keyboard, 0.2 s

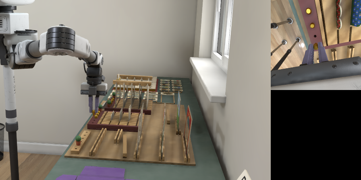R -171 440 1546, 0 100 -2, 100 0 -8, 14. Base. Camera 526, 1 22 98, 100 -3 0

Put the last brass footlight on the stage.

> d1 f5 w10 x14
